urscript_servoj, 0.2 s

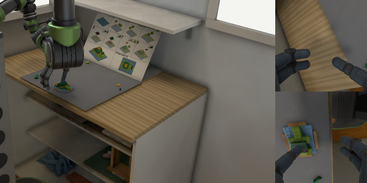R joints -63 -11 96 -36 -65 -106, 284 66 52, -2 9 -100, -100 -1 2, 74, tips 0 -46 145, 12 45 147, -12 45 147. L joints 21 -17 115 20 -102 32, 401 311 141, 45 21 -87, -47 -77 -43, 38, tips 0 28 130, 12 -27 131, -12 -27 130. Torso joints 741. Base. Camera -642 -1063 779, 71 53 -46, 62 -78 8
servoj([-1.0970, -0.1989, 1.6695, -0.6204, -1.1309, -1.8445]) # right
rq_move(105) # right
set_thumb([0.000, -0.046, 0.145]) # right
set_index([0.012, 0.045, 0.147]) # right
set_middle([-0.012, 0.045, 0.147]) # right
servoj([0.3655, -0.3000, 2.0156, 0.3411, -1.7814, 0.5666]) # left
rq_move(179) # left
set_thumb([0.000, 0.028, 0.130]) # left
set_index([0.012, -0.027, 0.131]) # left
set_middle([-0.012, -0.027, 0.130]) # left
set_torso([0.741])
set_base([0.000, 0.000, 0.0000])

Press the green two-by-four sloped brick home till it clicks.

servoj([-1.0967, -0.1895, 1.6210, -0.6303, -1.0989, -1.8201]) # right
rq_move(106) # right
servoj([0.3659, -0.2982, 2.0137, 0.3413, -1.7820, 0.5664]) # left
rq_move(178) # left
set_thumb([0.000, 0.028, 0.129]) # left
